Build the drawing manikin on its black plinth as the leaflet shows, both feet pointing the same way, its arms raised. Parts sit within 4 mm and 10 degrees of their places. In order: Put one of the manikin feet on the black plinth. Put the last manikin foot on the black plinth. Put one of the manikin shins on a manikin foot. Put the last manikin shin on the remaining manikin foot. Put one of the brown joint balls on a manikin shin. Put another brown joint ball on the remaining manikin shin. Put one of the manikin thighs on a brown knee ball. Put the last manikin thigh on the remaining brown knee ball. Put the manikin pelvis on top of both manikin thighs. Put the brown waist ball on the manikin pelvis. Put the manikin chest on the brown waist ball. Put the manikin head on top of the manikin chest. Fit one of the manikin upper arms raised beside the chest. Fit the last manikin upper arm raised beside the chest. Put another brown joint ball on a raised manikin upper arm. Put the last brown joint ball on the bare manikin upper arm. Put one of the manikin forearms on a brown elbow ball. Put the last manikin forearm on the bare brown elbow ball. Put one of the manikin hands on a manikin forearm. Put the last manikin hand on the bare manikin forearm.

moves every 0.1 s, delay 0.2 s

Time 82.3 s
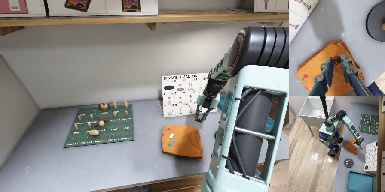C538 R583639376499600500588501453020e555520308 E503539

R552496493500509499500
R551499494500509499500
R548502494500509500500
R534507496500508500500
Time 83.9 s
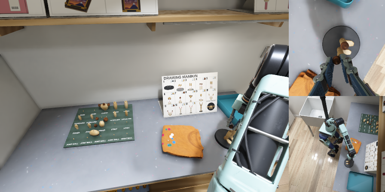C538 R624642365499600500573501432020e572528309 E503539

R501502498
R500503500
R500506500
R500506500
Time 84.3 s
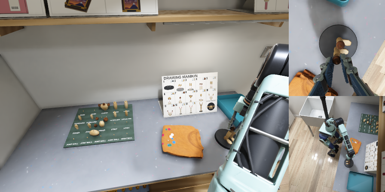C538 R624642363499600500573501432020e573527308 E503539

R500506500
R500506500
R500506500
hold
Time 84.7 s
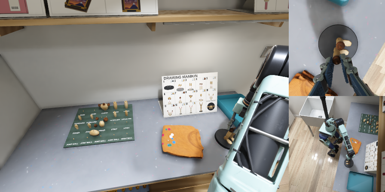C538 R624645363499600500573500432020e573528309 E503539

R500501500
hold
hold
R499501500500500501511
hold
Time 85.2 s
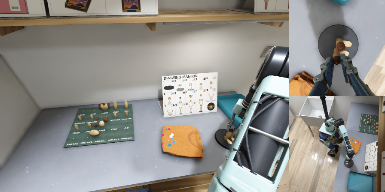C538 R624646363499600500573501432020e574529309 E503539

R500501500
hold
hold
hold
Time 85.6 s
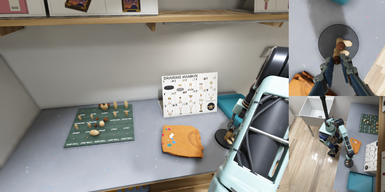C538 R624646363499600500573501432020e574529309 E503539

hold
hold
hold
hold
R500489500
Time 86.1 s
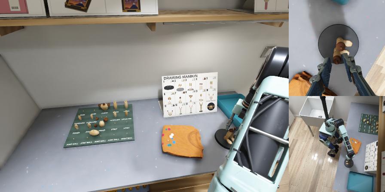C538 R624647363499600500573501432031e574529309 E503539

R497477501501498500500
R485471507503495499500
R470473513504493499500
R458482518503493500500
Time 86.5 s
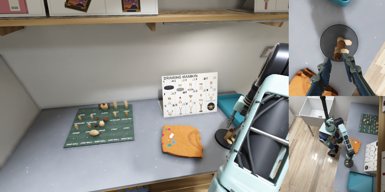C538 R623640364499600501575502434031e572527308 E503539

R454492520502494500508
R452499521502495500500
R450501521503494500500
R451502521503494500500
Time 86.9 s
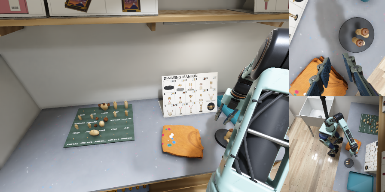C538 R605634371499600506581504441037e563520304 E503539

R451503521503494500500
R452503521503494499500
R451502521503494499500
R450502522503494500500e486500505
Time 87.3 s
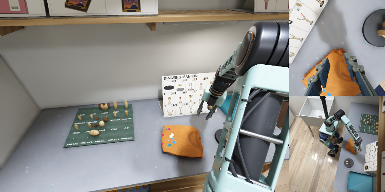C538 R583635380500599510586506449039e555518305 E503539

R452503521503495500500e487501506
R451503521503494499500
R451502521503494499500
R451502522503494499500
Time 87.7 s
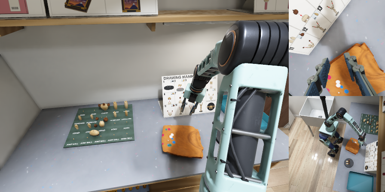C538 R562636389500599515590507457039e548518307 E503539

R451502522503494499500
R451503521503494499500
R450503521503494499500
R452502521503494499500
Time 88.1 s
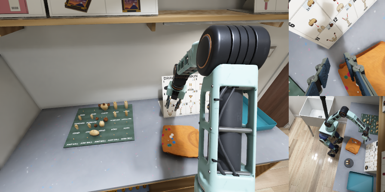C538 R540637399500598518594506465039e539520311 E503539

R450502522504494499500
R451503521504495499500
R451502521503495499500
R452502521503494499500
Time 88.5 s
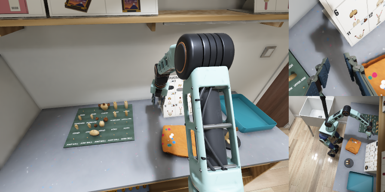C538 R518638408500597523596506474039e529524316 E503539

R451503521504494498500
R451503522504494498500
R450502522503494499500
R452503521503495499500
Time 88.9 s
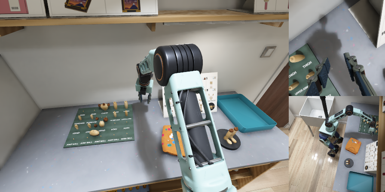C538 R497639417501596527598504482039e519531321 E503539

R452504521503495499500
R452507521503495499500
R456510519503495498500
R468512514503496499500
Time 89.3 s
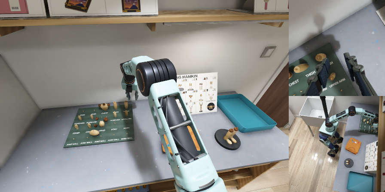C538 R476640426501595530599502490039e508542327 E503539

R481512508503497500500
R493507504
R498503501501499500500
hold
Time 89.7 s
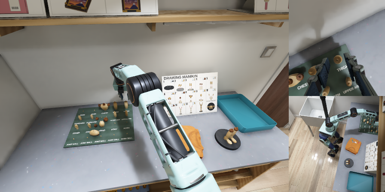C538 R464646431501594533600501495039e499555331 E503539

hold
R500511500
R500522500
R500531500
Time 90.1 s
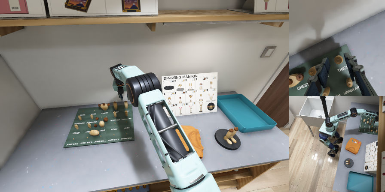C538 R464646431501594534600501496039e499556331 E503539

R500531500
R500524500
R500513500
R500505500
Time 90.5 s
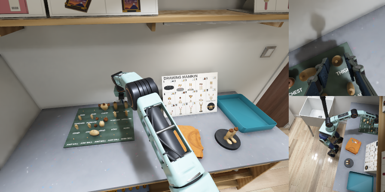C538 R464659431501594533600501496039e498561333 E503539

R500502500
hold
R501500500501500500461
hold
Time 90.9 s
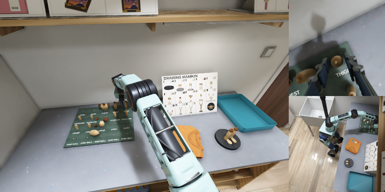C538 R463661431501594534600501496039e498563333 E503539

R500499500500500500500
hold
hold
hold
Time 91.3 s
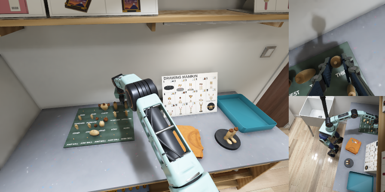C538 R464661431501594534600501496025e498562333 E503539

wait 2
R500488500500501500500
R502475499500502500500
R511463495499506500500
R523459491498510501500
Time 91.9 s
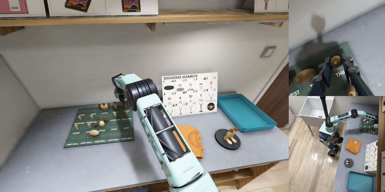C538 R464659431501594534600501495025e498561332 E503539

R536465487498511501500
R546476483498510500500
R550487481498509500500
R552492481498509500500
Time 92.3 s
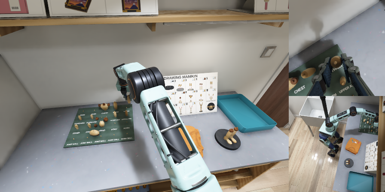C538 R473643427504594533599502483025e502548328 E503539

R552494480498509500500
R552494480498509500500
R553495480499509500500
R552495480499509499500
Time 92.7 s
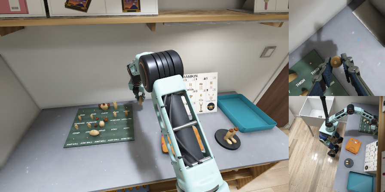C538 R495639419507595530595502470025e511534322 E503539

R552495480499509499500
R551495480499509500500
R553495480499509500500
R554494480499509499500
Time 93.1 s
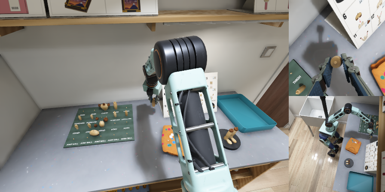C538 R518637411512595528591502458025e519525316 E503539

R552494480499509499500
R552495480499509499500
R552495480499509500500
R552495480500509500500
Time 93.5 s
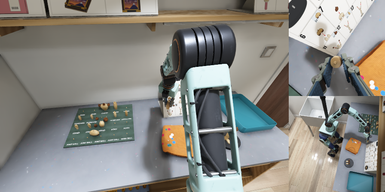C538 R541634402515595526584501446025e527519310 E503539

R552494481500509499500
R552495480500509499500
R552495481500509499500
R553495480500509499500
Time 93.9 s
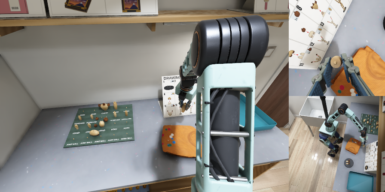C538 R564632394519595523576501435025e534516306 E503539

R552494480500508499500
R551494480500508499500
R552494480500509499500
R553495481501509499500
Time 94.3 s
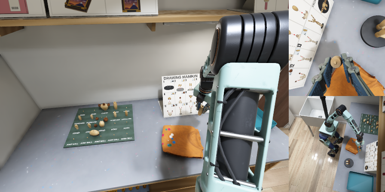C538 R587630385523595521567500426025e541514303 E503539

R553495481501508498500
R552496480501508498500
R551498480501508499500
R548502482501508499500
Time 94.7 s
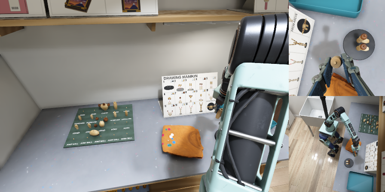C538 R609628377526595519557500418025e549515302 E503539

R536507487501506499500
R521510492501505498500
R509507496
hold
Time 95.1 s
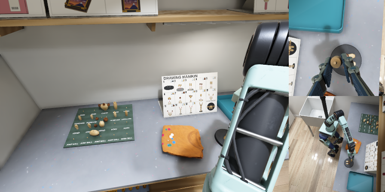C538 R629628370529594517548501412025e557517303 E503539

hold
R500500500
hold
R500502496500500501500
R499504493
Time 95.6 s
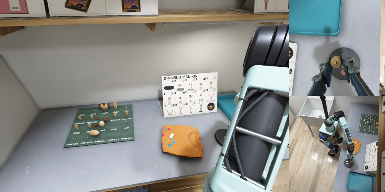C538 R632630369531594517546501411025e558518304 E503539

R499504493
R500503495
R500503496
R500504498
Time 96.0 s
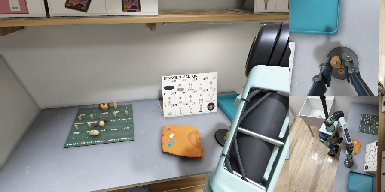C538 R632632366530594517546501411025e558517303 E503539

R500504500
R500505500499499500500
R500506500
R499506500500500500500
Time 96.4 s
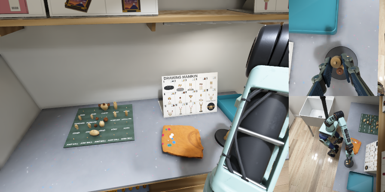C538 R632633365530594516546501411025e558518303 E503539

R499506500
R500505500
R500503500
hold
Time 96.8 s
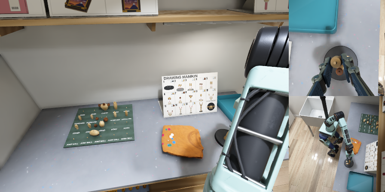C538 R632636365530594516546501411025e559519305 E503539

hold
hold
R500501500500500500511
hold
hold
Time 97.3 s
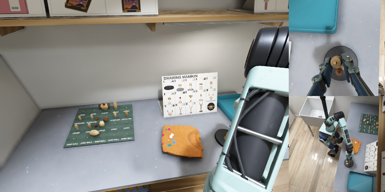C538 R632636365530594516546501411025e559519305 E503539

hold
hold
hold
R500489500
R500477500
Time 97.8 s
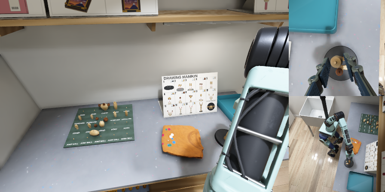C538 R632636365530594516546501411036e559519305 E503539

R498469501500497500500
R494470503499494501500
R479478508498491502500
R461489513497488502500
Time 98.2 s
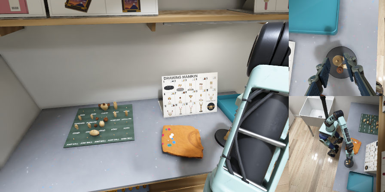C538 R631628366530594517548501412036e557516301 E503539

R450498517497488501500
R448503518498490501500
R447505519498489502500
R448506518498488502500
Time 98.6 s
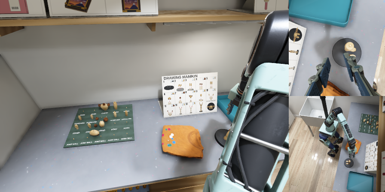C538 R617622370525595518561499421036e552512297 E503539

R447506518499488502500
R447506518499488502500
R447506518499487502500
R448506518499487501500
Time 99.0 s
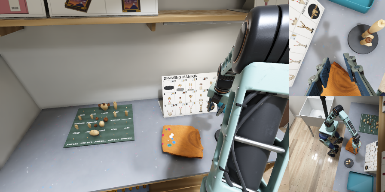C538 R594625378520596520574498432036e546511297 E503539

R447506518499488501500
R447505518499488502500
R447505519499487502500e494505508
R447506519500487502500
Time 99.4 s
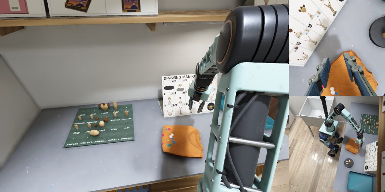C538 R570627386515597521585498447036e540512300 E503539

R447506519500487501500
R448506518500487501500
R446506518501487501500
R447506518501488502500
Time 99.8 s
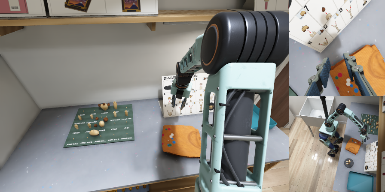C538 R547629394509597522593500464036e536514304 E503539

R447505518501488502500
R448506518501487501500
R447506518502487501500
R447506519502487501500
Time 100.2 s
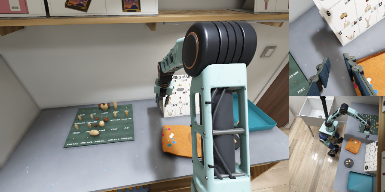C538 R524632401503597524598501482036e530519310 E503539

R448505518502487501500
R447506518502487501500
R446506518502488501500
R447506519502488501500
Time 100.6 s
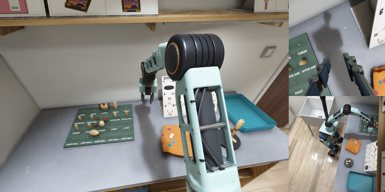C538 R501634409497597526600502502036e524525316 E503539

R447506518503487500500
R447506518503488500500
R447506518503489501500
R447507519503489501500
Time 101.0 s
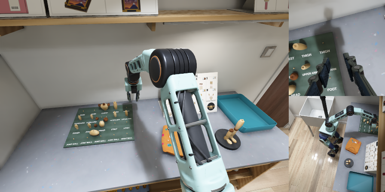C538 R477637417492596527598502521036e515535324 E503539

R448509518503489501500
R452512516503489501500
R465514512503491501500
R479515508503493500500
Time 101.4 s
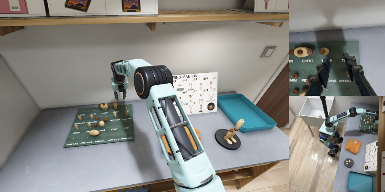C538 R455640425487595528593502537036e505550331 E503539

R492509504
R498503501501499501500
R500499501
hold
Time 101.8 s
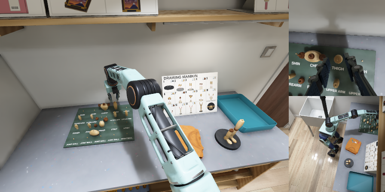C538 R444646428484594529589500546036e499562333 E503539

hold
R500511500
R500523500
R500532500
